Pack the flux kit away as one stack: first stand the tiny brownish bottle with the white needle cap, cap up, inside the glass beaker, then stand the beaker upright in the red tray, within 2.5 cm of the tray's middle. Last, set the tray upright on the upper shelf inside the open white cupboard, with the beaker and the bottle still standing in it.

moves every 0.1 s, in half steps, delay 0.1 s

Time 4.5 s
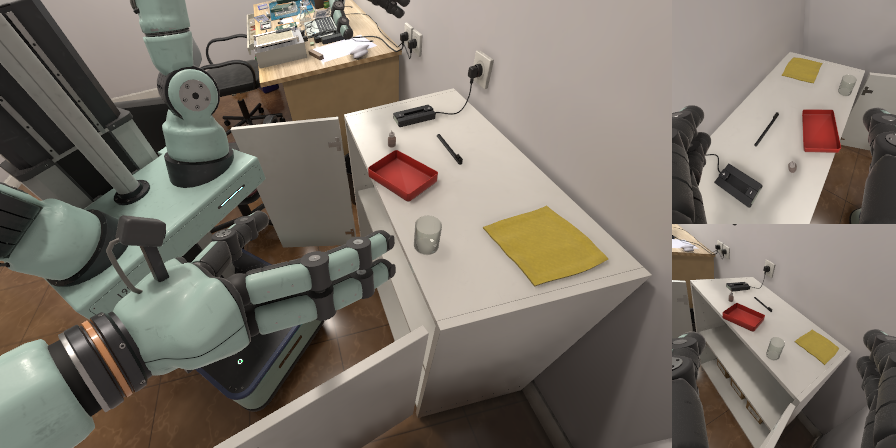C548 R485563304559533574580478445153t500408677i515590678m485590678e377493288 L516558462558552437427500432152t500592677i515409678m485409678e415476459

hold
L500502500t500496500i500504500m500504500
L499506498502502499500t500493500i500508500m500508500
L501514496506504500500t500490500i500510500m500510500
L502522493510506499500t500490500i500510500m500510500
L502530493515506500500t500491500i500510500m500510500
L502536493516508500500t500492500i500510500m500510500
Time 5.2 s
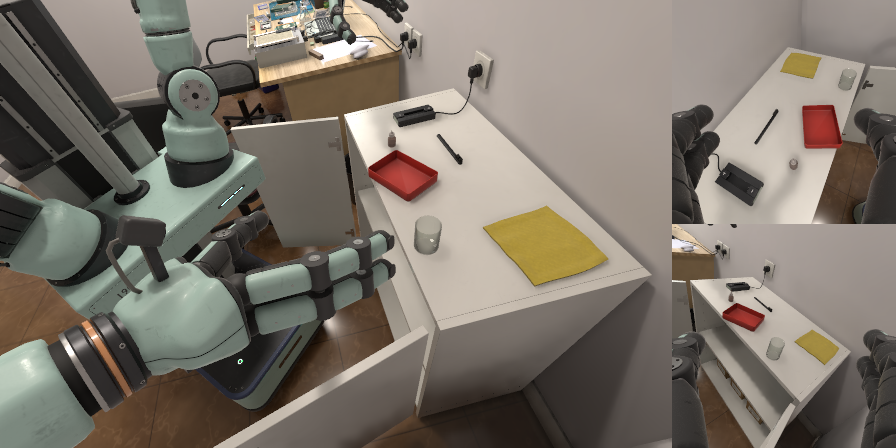C548 R485563304559533574580478445153t500408677i515590678m485590678e377493288 L516562461556555438424504435135t500580677i515422678m485422678e416476460

L502538493518508499500t500494500i500511500m500511500
L502540491518510499500t500494500i500511500m500511500
L501538489519510501500t500494500i500511500m500511500
L502538491519508501500t500493500i500511500m500511500
L502540491518508499500t500492500i500511500m500511500
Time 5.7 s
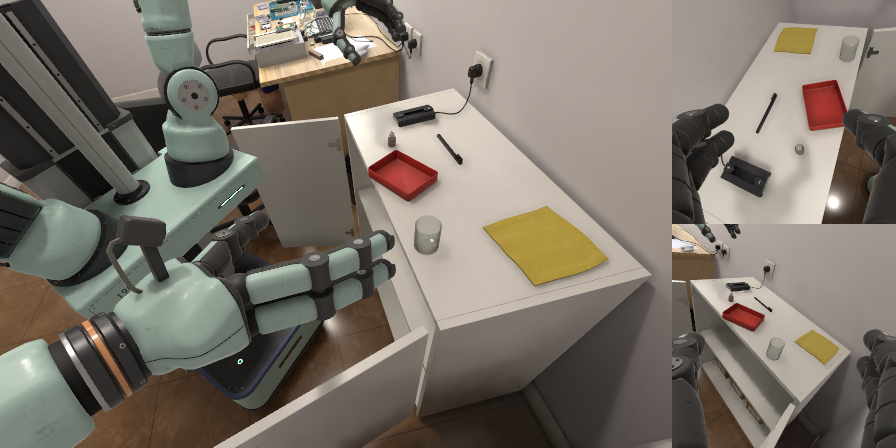C548 R485563304559533574580478445153t500408677i515590678m485590678e377493288 L517572459551565444419514443109t500570677i515438678m485438678e419476461

L502540491518508499500t500492500i500511500m500511500
L502540491518508499500t500491500i500512500m500512500
L502538491518510499500t500491500i500512500m500512500
L502538491518510499500t500491500i500512500m500512500
L502540491519508501500t500491500i500512500m500512500
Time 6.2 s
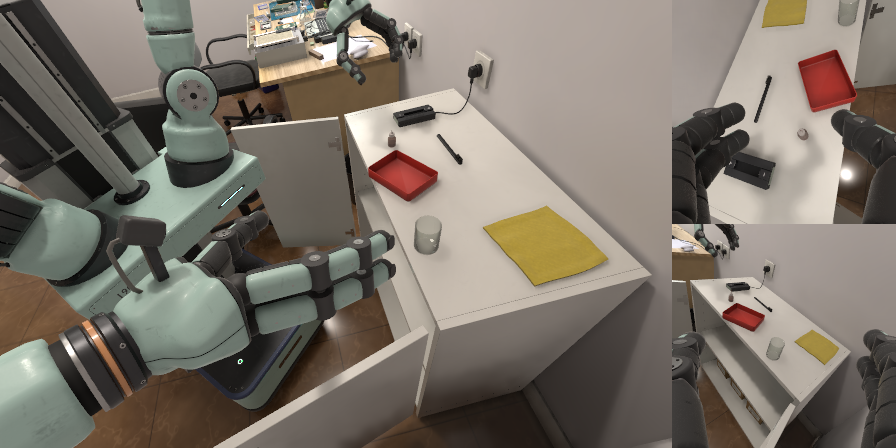C548 R485563304559533574580478445153t500408677i515590678m485590678e377493288 L517583457547574451415523454079t500557677i515455678m485455678e421477462

L502540491519508501500t500491500i500512500m500512500
L501538489518510499500t500490500i500505500m500505500
L501540489518510499500t500489500i500505500m500505500
L502540491518508499500t500489500
L502540491518508499500t500489500
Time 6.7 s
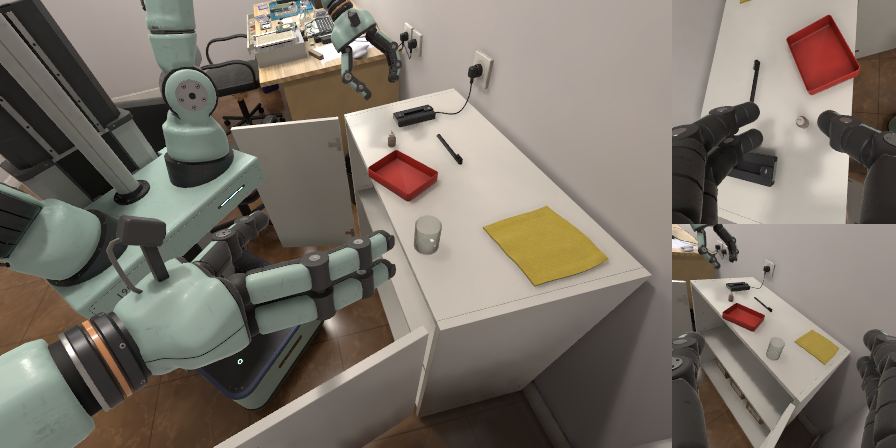C548 R485563304559533574580478445153t500408677i515590678m485590678e377493288 L518595454543581460411530466052t500542677i515467678m485467678e425479463

L502538491518508499500t500493498i500506498m500506498
L501540489519510501500t500498500i500500499m500500499
L501540489517510502500t500498500i500501500m500501500
L502536491516508500500i500497501m500497501
L500532494514506498500
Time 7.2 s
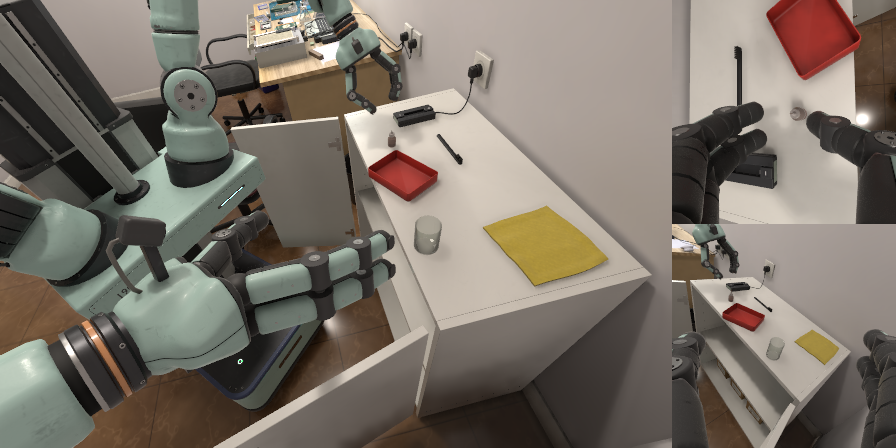C548 R485563304559533574580478445153t500408677i515590678m485590678e377493288 L518606452540587470409535479041t500534677i515470678m485470678e431481465

L500524494512504499500i500499500m500499500
L501516496508504500500
hold
L500502500
hold
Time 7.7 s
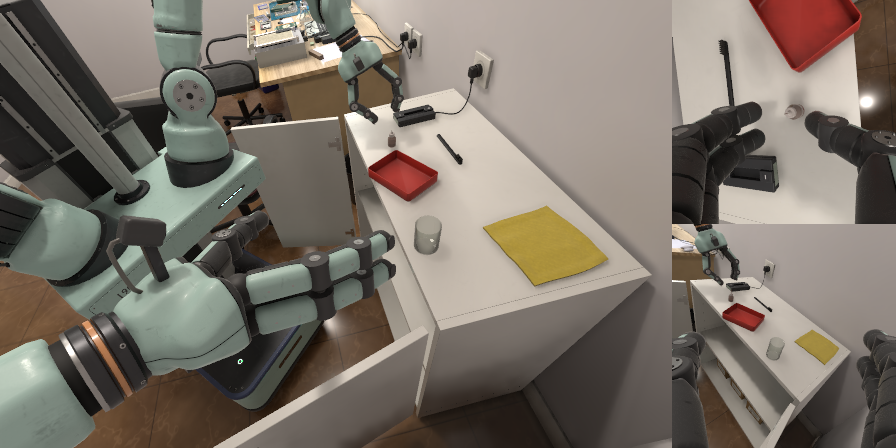C548 R485563304559533574580478445153t500408677i515590678m485590678e377493288 L519611451539589476408536485041t500533677i515469678m485469678e433482466

Lt500498500i500502500m500502500
Lt500497499
Lt500493498i500505499m500505499
Lt500499500i500501500m500501500
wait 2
L501508498t500499500i500501500m500501500
L505516497t500495500i500505500m500505500
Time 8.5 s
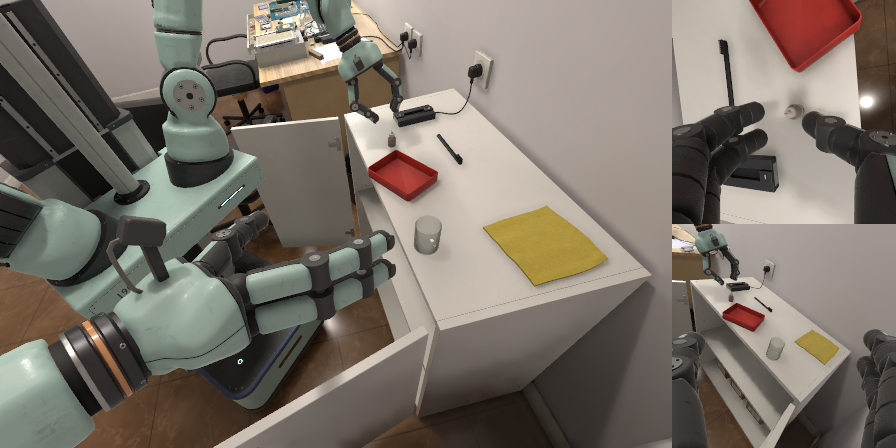C548 R485563304559533574580478445153t500408677i515590678m485590678e377493288 L519611451539589476408536485035t500530677i515472678m485472678e434482466

L511526493t500491500i500508500m500508500
L514530492t500489500i500511500m500511500
L514534490t500499500i500501500m500501500
L514532492502500499500t500496498i500503499m500503499
L513526493t500498500i500501500m500501500
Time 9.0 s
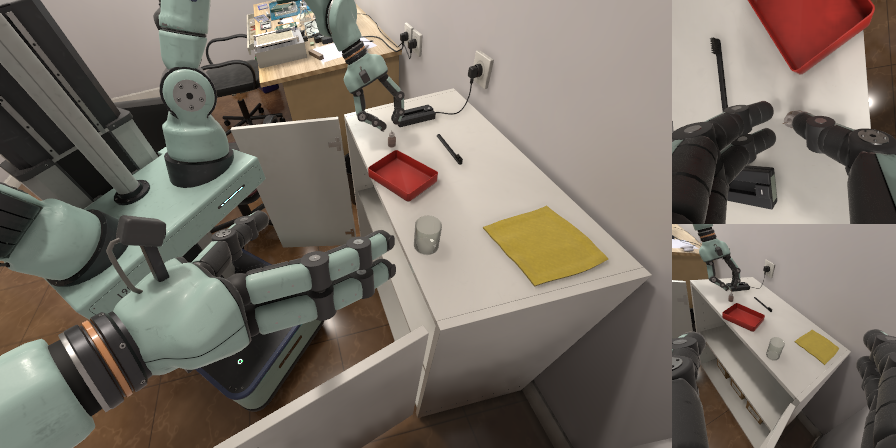C548 R485563304559533574580478445153t500408677i515590678m485590678e377493288 L522619449539589476408536485019t500521676i515479678m485479678e442486469

L509518494t500496500i500504500m500504500
L503510497
Lt500501500i500499500m500499500
Lt500497499i500502499m500502499
Lt500500501i500501500m500501500
Lt500496501i500504501m500504501
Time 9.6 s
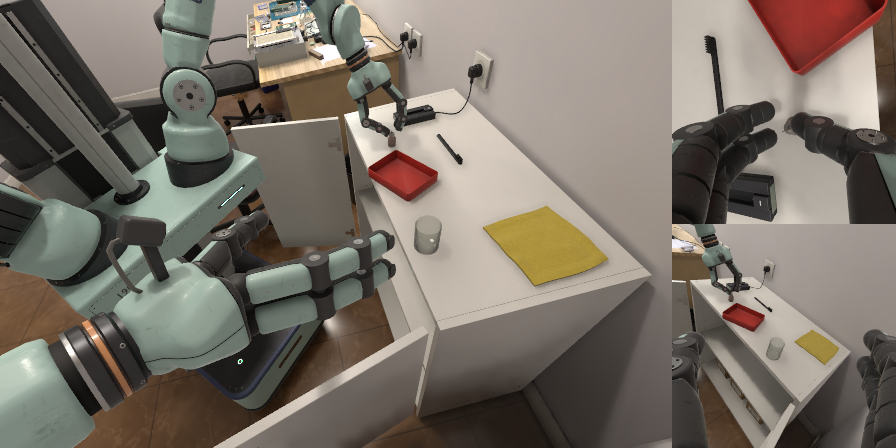C548 R485563304559533574580478445153t500408677i515590678m485590678e377493288 L523622448539589476408537485012t500517676i515482677m485482677e444488470

Lt500497501i500503501m500503501
Lt500495500i500504500m500504500
Lt500494500i500505500m500505500
Lt500495500i500505500m500505500
Lt500496500i500505500m500505500
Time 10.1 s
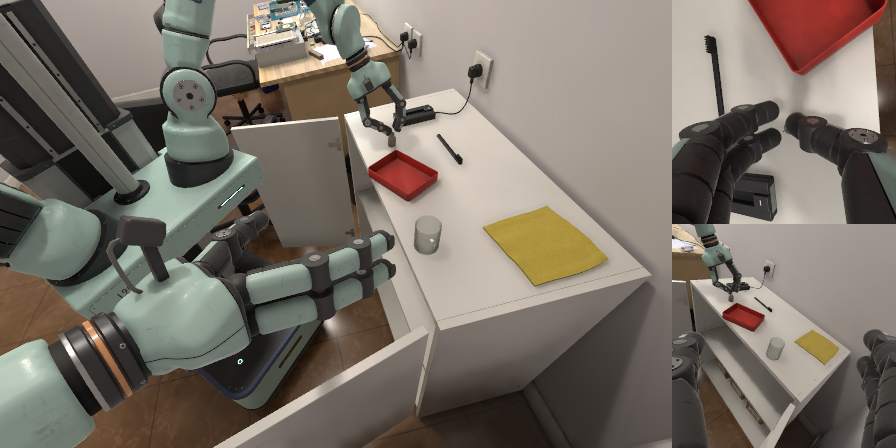C548 R485563304559533574580478445153t500408677i515590678m485590678e377493288 L523622448539589476408537485001t500511677i515488678m485488678e444488470

Lt500499500i500501500m500501500
Lt500496498i500503499m500503499
Lt500493497i500505498m500505498
Lt500492497
Lt500494498m500505498
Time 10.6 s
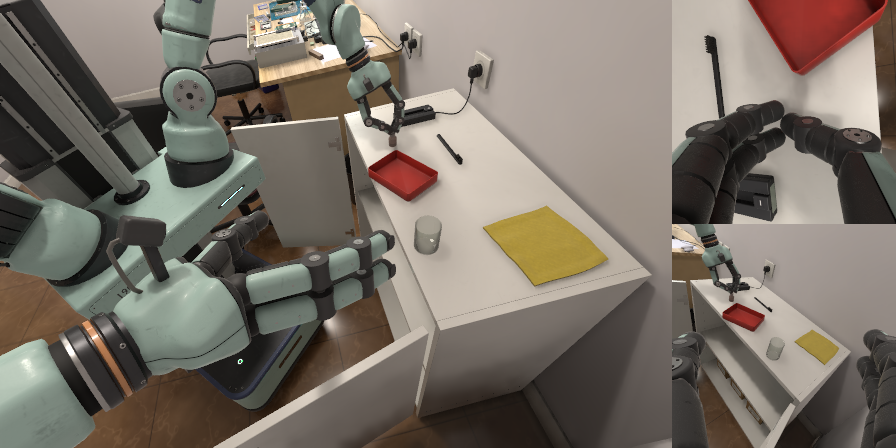C548 R485563304559533574580478445153t500408677i515590678m485590678e377493288 L523622448539589476408537485000t500507676i515493677m485491678e444488470

L500498500
L500488500m500505498
L500476500
L500454500
L499434498i500504499
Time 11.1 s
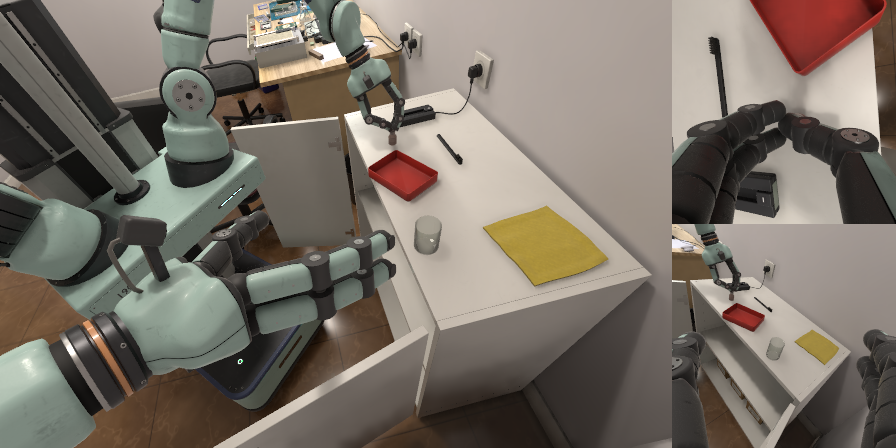C548 R485563304559533574580478445153t500408677i515590678m485590678e377493288 L523618448539589476408537485000t500506676i515493677m485492678e441485467

L500424485
L502426468501498502500
L505450449501496502500m500505498
L507474438500494500500t500495498
L505486433498492501500
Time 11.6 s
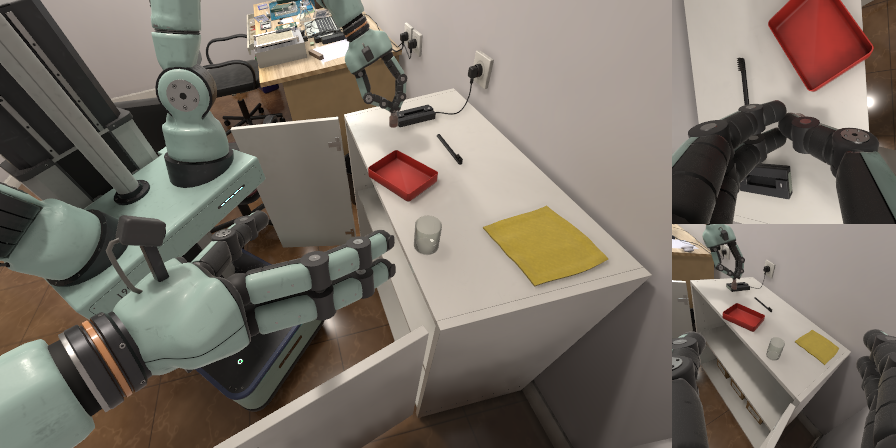C548 R484563304559533574580478445153t500408677i515590678m485590678e377493288 L524602440539589477408536484000t500506676i515493678m485492678e431480463

L505492433498492501500
L505498433500494500500
L506500434500494500500
L506502434500494500500
L505502433500494500500
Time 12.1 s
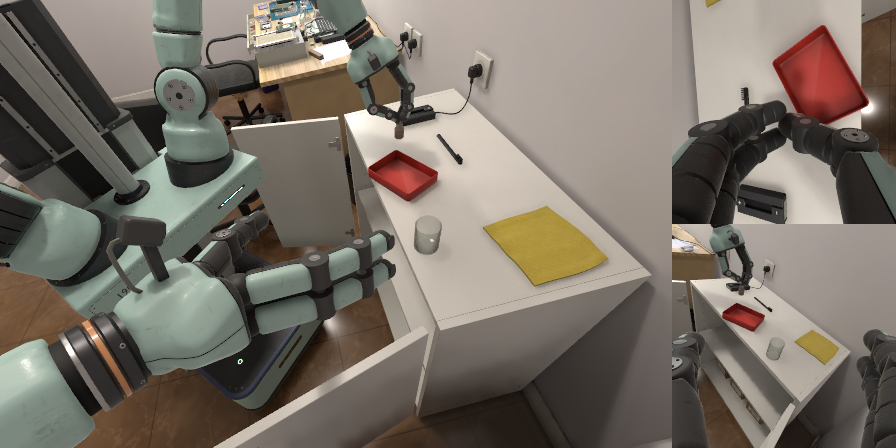C548 R485563304559533574580478445153t500408677i515590678m485590678e377493288 L526600422541589480409536478000t500506676i515493678m485492678e435481461

L505500433499494498500
L506500428498492499500
L505500418498492501500
L507502407500492500500
L509500399500490500500
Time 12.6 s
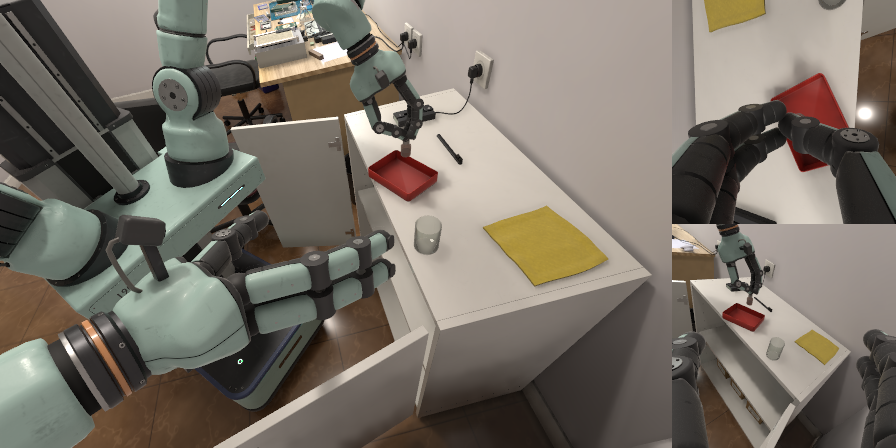C548 R485563304559533573580478445153t500408677i515590678m485590678e376493288 L527601402542589482411536472000t500506676i515493678m485492678e444483455

L508500395500490500500
L509500394499490498500
L509502394499490498500
L509500394500490500500
L508500397500490500500
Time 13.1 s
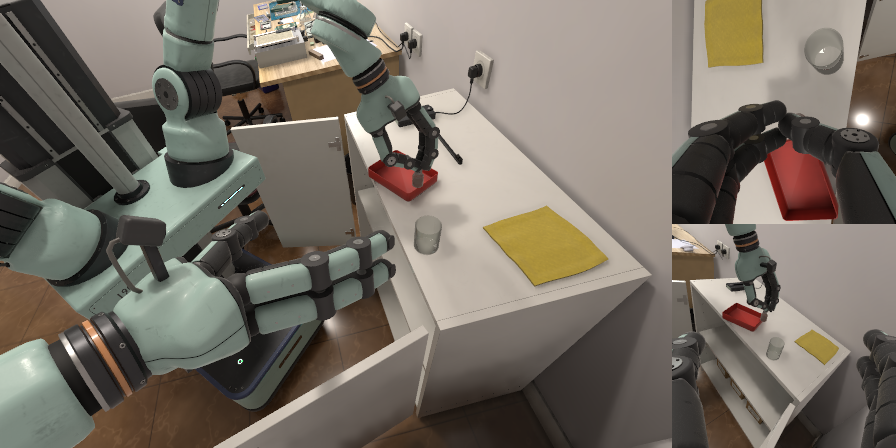C548 R485563304559533573580478445153t500408677i515590678m485590678e376493288 L530601374543589486414536464000t500506676i515493678m485492678e457487438

L507500407498492499500
L505500424498494499500e527520452
L503500450e520516468
L503500472500498500500
L501500487
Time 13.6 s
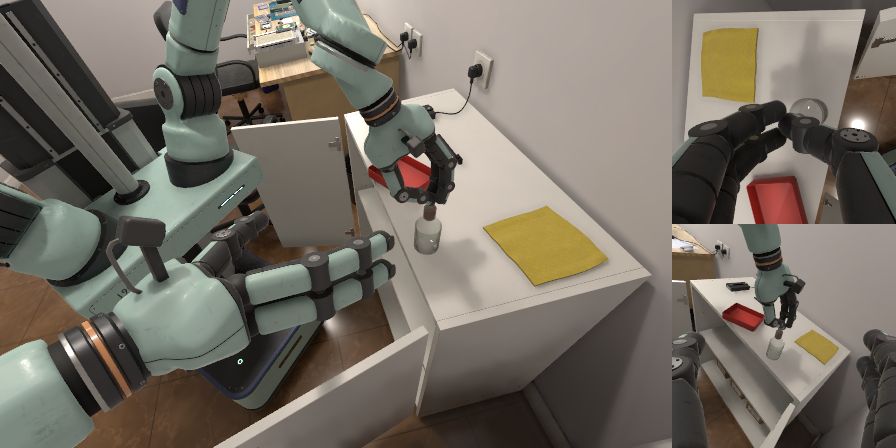C548 R485563304559533574580478445153t500408677i515590678m485590678e377493288 L531601354544589488416536459000t500506676i515493678m485492678e463492427

hold
hold
L501510502
L501524502
L501540502
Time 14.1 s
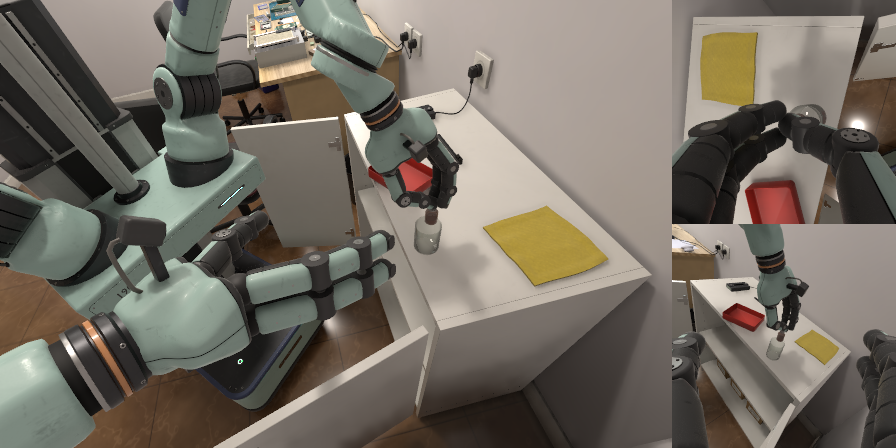C548 R485563304559533574580478445153t500408677i515590678m485590678e377493288 L531603353544589488416536459000t500506676i515493678m485492678e464493426

L501550502499500498500
L499548502
L499542502
L501532502
L501522502t500496499i500503499m500504499
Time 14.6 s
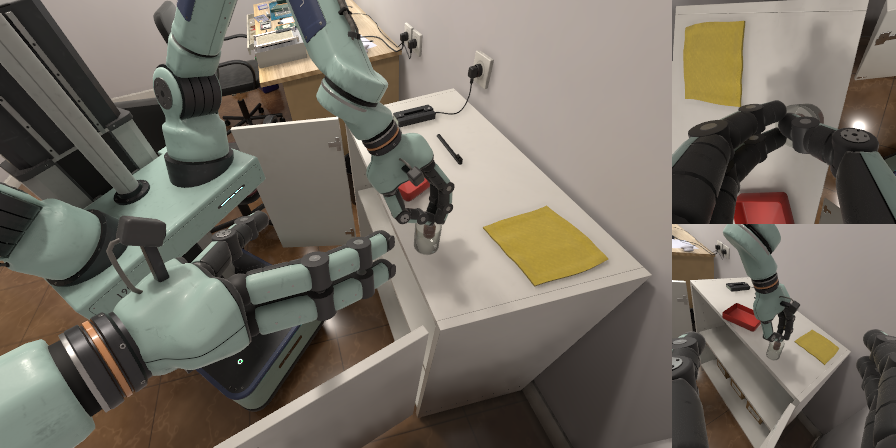C548 R485563304559533574580478445153t500408677i515590678m485590678e377493288 L532615353545589488417537458000t500506676i515493678m485492678e468496421

L500512500t500499500i500501500m500501500
Lt500501500i500499500m500499500
hold
Lt500501499m500499499
Li500499500m500499500
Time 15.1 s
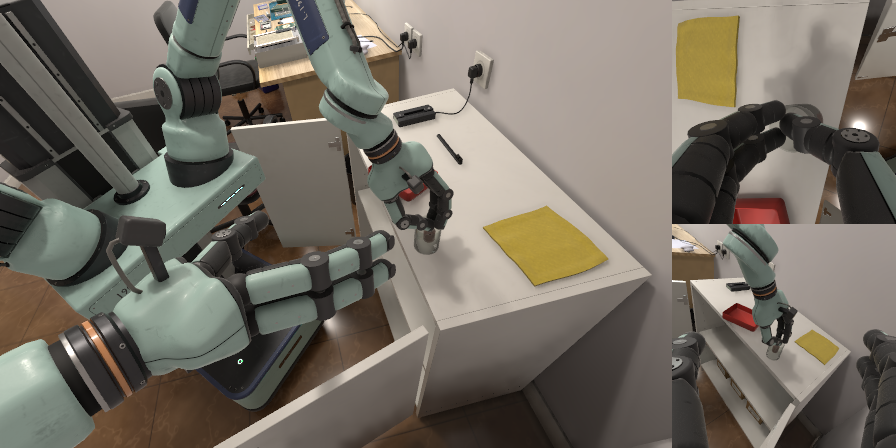C548 R485563304559533574580478445153t500408677i515590678m485590678e377493288 L532617353545589488417537458000t500507676i515492678m485491678e469497421

Lt500503500i500497500m500496500
Lt500505500i500496500m500495500
Lt500504500i500497500
Lm500498500
hold
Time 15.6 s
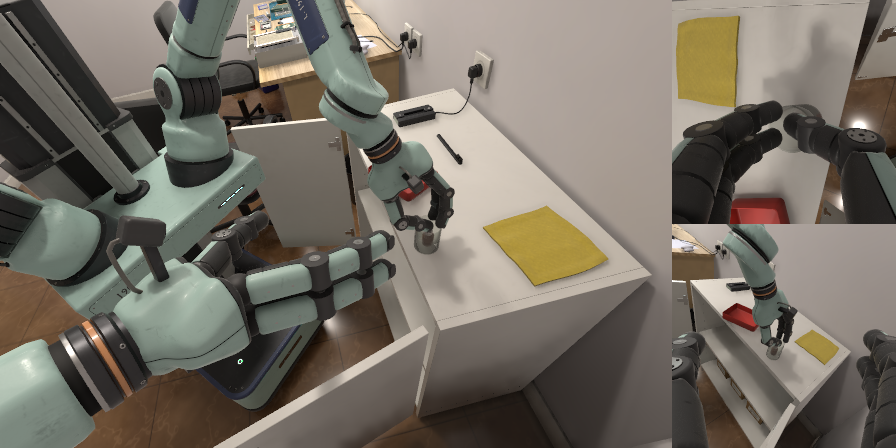C548 R485563304559533574580478445153t500408677i515590678m485590678e377493288 L532617353545589488417537458002t500512676i515489678m485486677e469497421

hold
Rt500503500i500497500m500497500 L500488500
Rt500507500i500493500m500493500 L500476500t500503500i500498500m500498500
R504504507499502502500t500510500i500490500m500490500 L500460500t500507500i500494500m500494500
R512510513497504505500t500510500i500490500m500490500 L501450502t500510500i500490500m500491500
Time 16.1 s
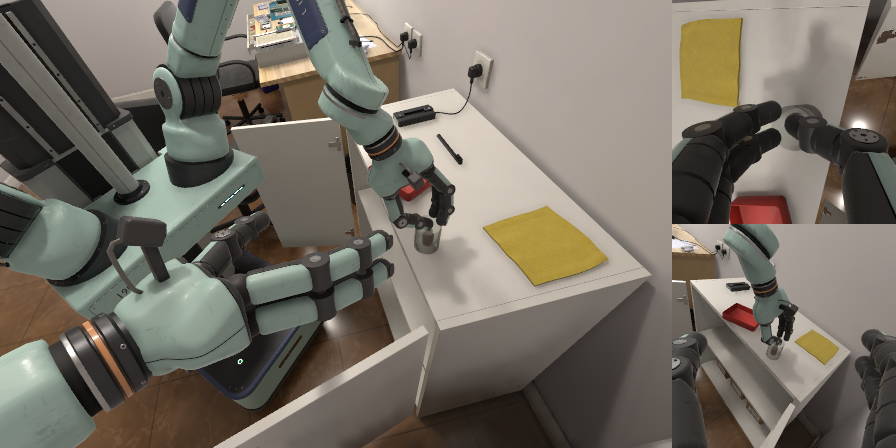C548 R485563304559533573580478445149t500413677i515585679m485585679e377493288 L532613353545589488417537458004t500513676i515488678m485485678e467495422

R524520527494506510500t500509500i500490500m500490500 L503446512t500512500i500488500m500489500
R533530539491508515500t500508500i500490500m500490500 L505450526501498502500t500512501i500488501m500488501
R540536551490510517500t500506499i500490499m500490499 L510460553501492502500t500512500i500488500m500488500
R543538555488512518500t500506499i500490499m500490499 L512472577500488500500t500512500i500488500m500488500
R545540554487512520500t500506500i500489500m500489500 L514480593502486499500t500511500i500488500m500488500
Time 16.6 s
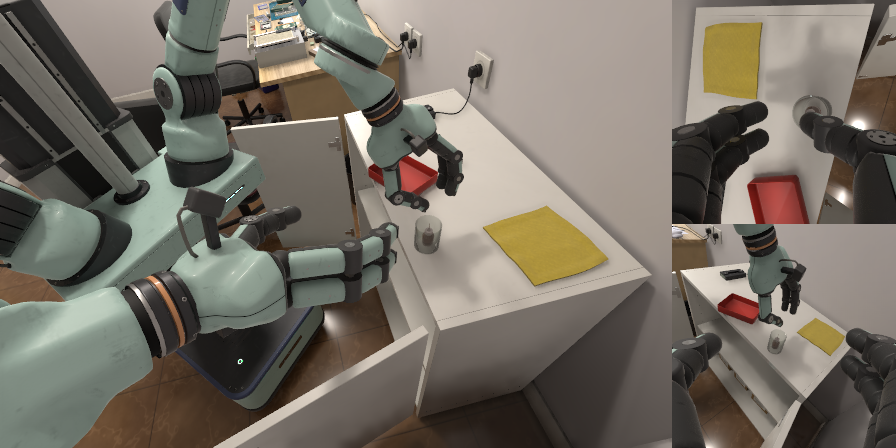C548 R493570313559544567579484441120t500427677i515569678m485569678e383492296 L533601362545589490418536455038t500531676i515471678m485469678e460489432

R547540554487512520500t500507500i500489500m500489500 L518482601502486499500t500511500i500488500m500488500
R547540554488512518500t500508500i500489500m500489500 L519482603500486500500t500510500i500489500m500489500
R545540554488512518500t500509500i500488500m500488500 L517482603500486500500m500494500
R545540554487512520500t500509500i500488500m500488500 L517482603501486502500m500498500
R547540554487512520500t500509500i500495500m500495500e551508576 L517484603501486502500
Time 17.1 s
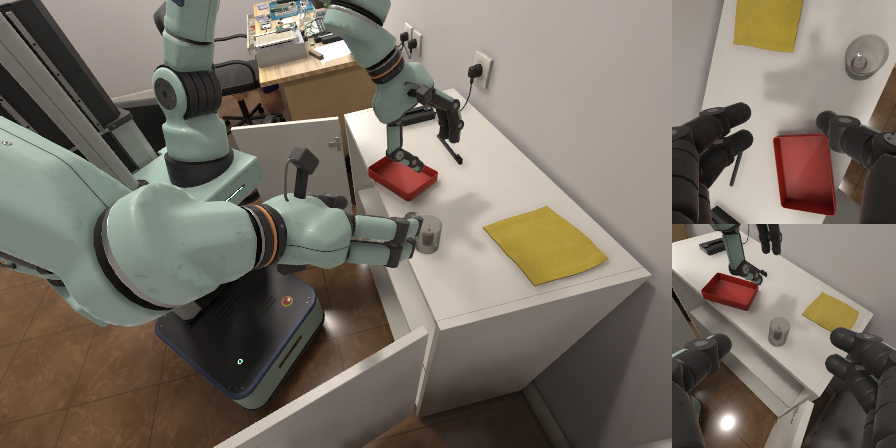C548 R505582327556561556575491434092t500438677i515552678m485552678e395492310 L538596389546589496425537445067t500545676i515456678m485455678e452485445

R548540556486514518500t500509500i500495500m500495500e552512581 L519484603502486499500
R546540556488514518500t500509500i500497500m500497500e550518582 L517482603502484499500
R545540554488512518500t500504500 L517482603500484500500
R547542552489512520500t500502500i500497500m500497500 L519482603500486500500
R544544548488512518500t500501500i500499500m500499500 L519482603502486501500
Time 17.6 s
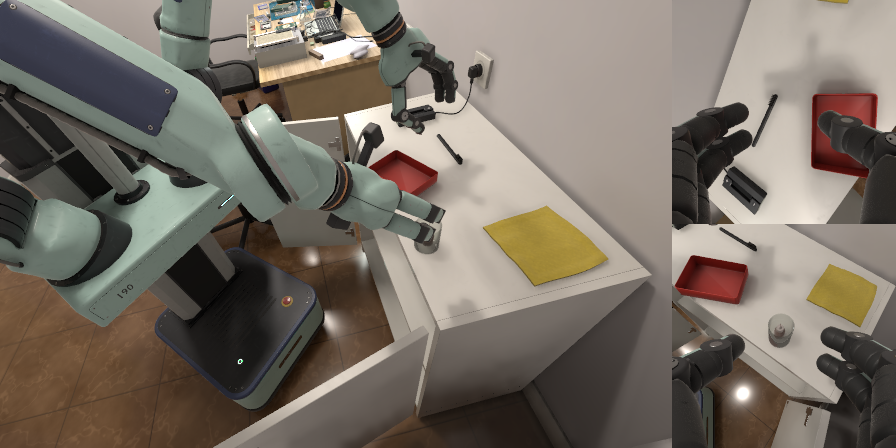C548 R518593342549576543569497427074t500449677i515545678m485545678e409499331 L542591417546589502433536436068t500546676i515455678m485455678e444483454

R538546542488510516500t500504500 L517482603502486501500
R531544533490508515500i500498500m500498500 L519482603500486500500
R528544528493508512500t500501500i500501500m500501500 L518484601500486500500
R526546522492508510500t500501500i500499500m500499500 L516486591502486499500
R521544517492506510500t500501500i500501500m500501500 L512486576502488499500
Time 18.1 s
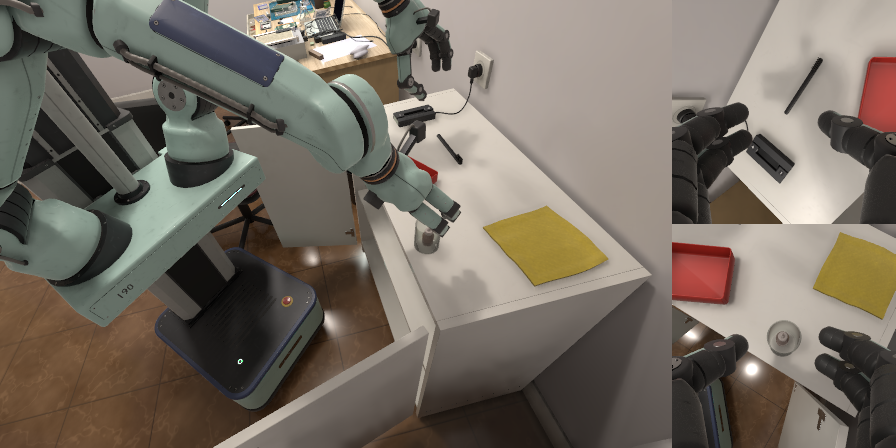C548 R527606351540586532562500422070t500452677i515544678m485544678e421511347 L547587445545589508441536428068t500546676i515455678m485455678e440482459

R516534514496506507500 L510488553500492500500
R510524508497504503500 L505494534500496500500
R505514503498502501500 L502496514
L501498504
hold
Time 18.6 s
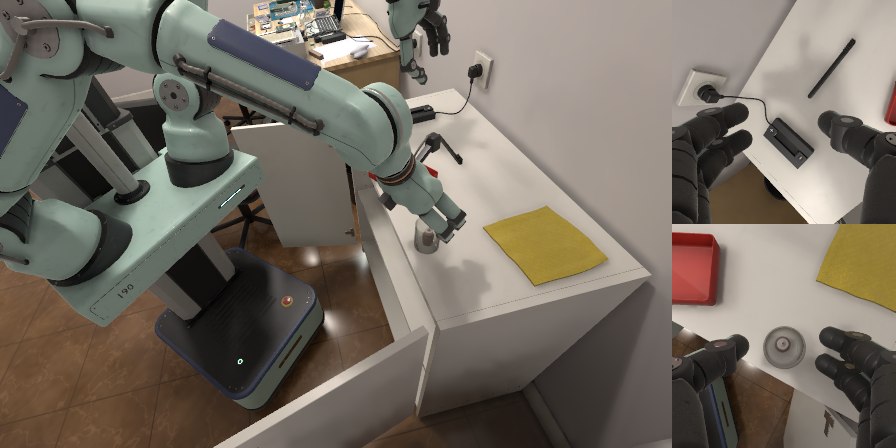C548 R530613354536589527560500420069t500453677i515545678m485545678e424517351 L549585455544589510445536425068t500546676i515455678m485455678e440482460

R500498500
hold
hold
R500508500
R500520500
R500532500
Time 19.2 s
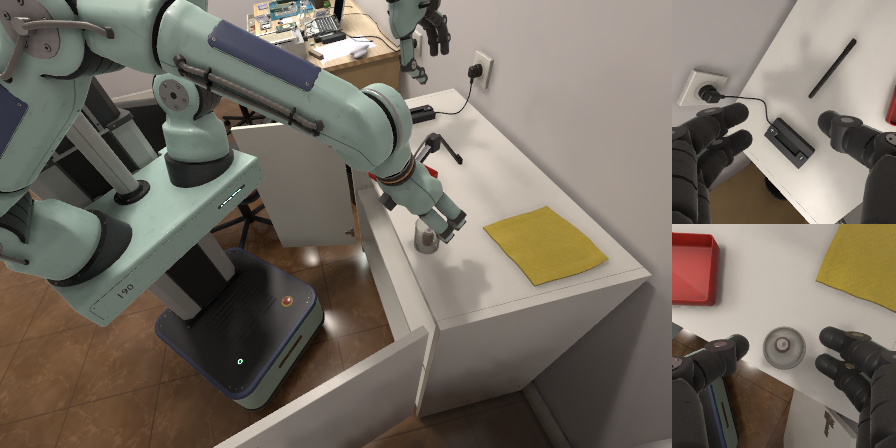C548 R530614354537589527560500420069t500453677i515545678m485545678e425517351 L549585455544589511445536425068t500546676i515455678m485455678e440482460

R502538499t500502500i500498500m500498500
R502534499t500505500i500495500m500495500
R500524500t500505500
R500512500i500498500m500498500
Rt500501500i500499500m500499500
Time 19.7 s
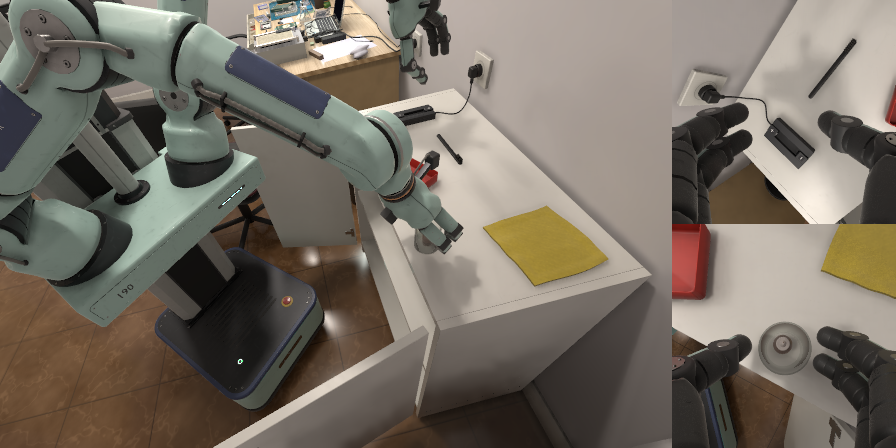C548 R530622354537589527560500420061t500457677i515541678m485541678e427521350 L549585455544589511445536425068t500546676i515455678m485455678e440482460

Rt500501500
Rt500502500i500498500m500498500
Rt500505500i500495500m500495500
Rt500508500i500492500m500492500
Rt500505500i500495500m500495500
Rt500505500i500495500m500495500
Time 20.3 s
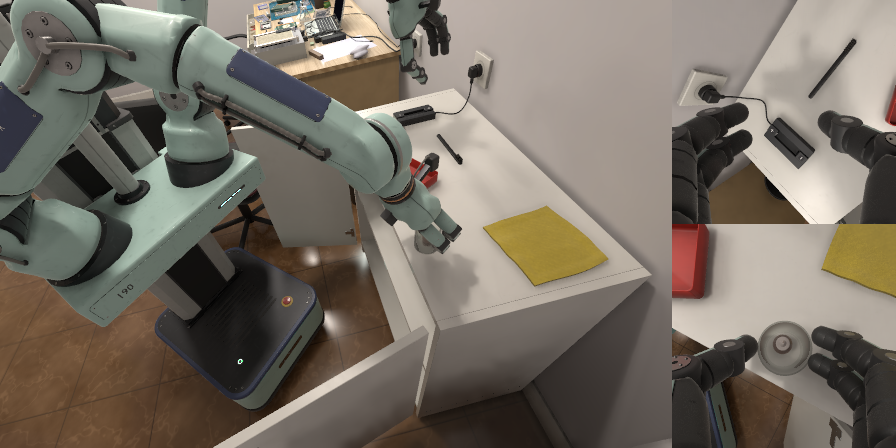C548 R530622354537589527560500420048t500464677i515534678m485535678e427521350 L549585455544589511445536425068t500546676i515455678m485455678e440482460

Rt500501500i500499500m500499500
Rt500505499i500497499m500497499
Rt500508498i500494499m500494499
Rt500510497i500493498m500493498
Rm500493498
Rt500510497i500492498m500492498
hold
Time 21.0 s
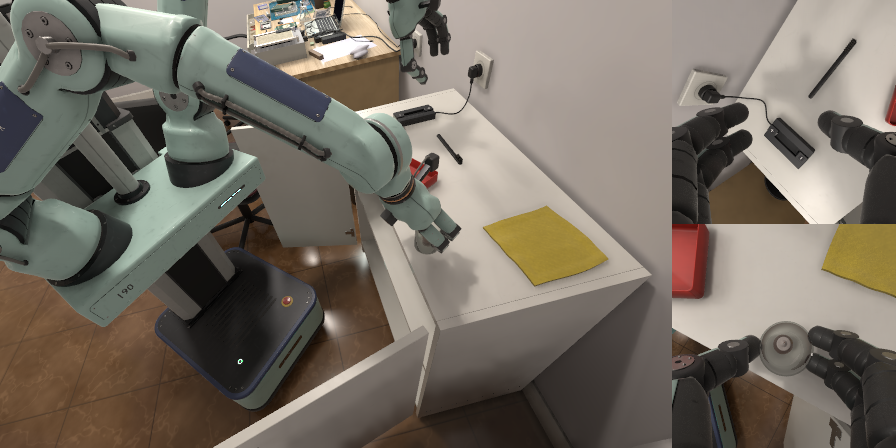C548 R530622354537589527560500420044t500467676i515533678m485533678e427521350 L549585455544589511445536425068t500546676i515455678m485455678e440482460

hold
R500490500
R500480500
R500462500e492488510
R499450504
R498450523
R495460545501498502500
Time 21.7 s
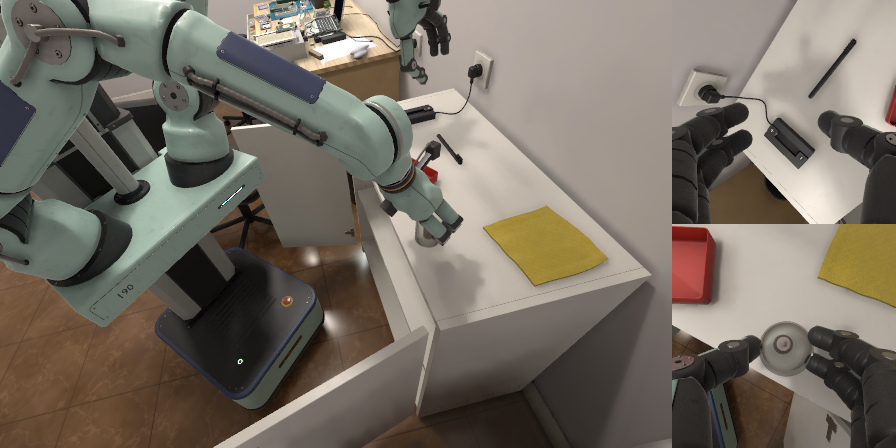C548 R530614355537589527560500420044t500467676i515533678m485533678e424517352 L549585455544589511445536425068t500546676i515455678m485455678e440482460

R494478572
R490496589
R489504598500498500500
R490504598
R490506598500498500500
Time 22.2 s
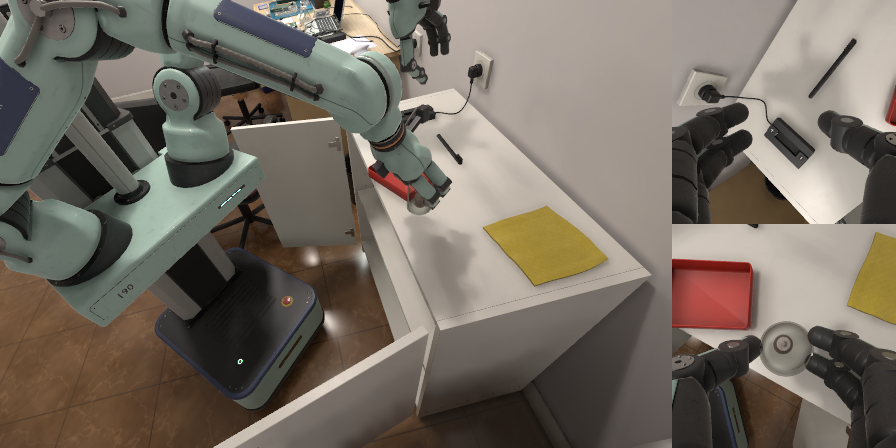C548 R528610376536589528561500421044t500467676i515533678m485533678e421516365 L549585456544589511445536425068t500546676i515455678m485455678e440482460

R489506600
R490504598500498500500
R491504593e488518557
R492502579e488516549
R491504562e491514536
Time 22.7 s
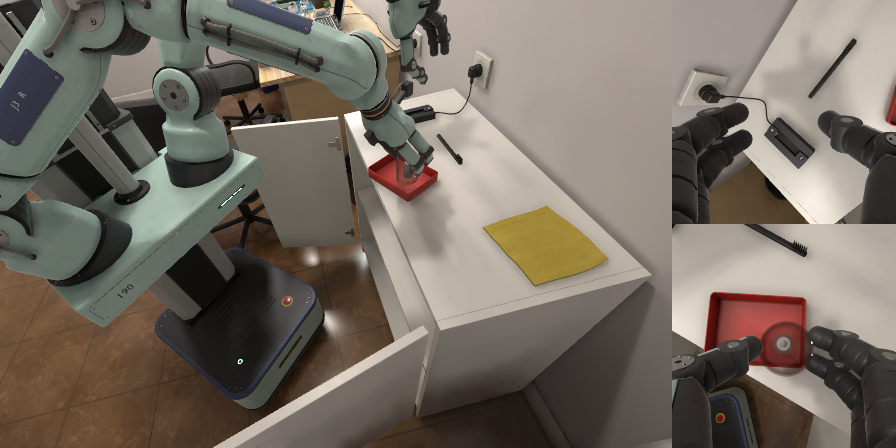C548 R526612402535589528562500421044t500467676i515533678m485533678e417520380 L549585455544589511445536425068t500546676i515455678m485455678e440482460

R497502542e495510522
R498502525500498500500e497506511
R499498511e499502504
hold
hold
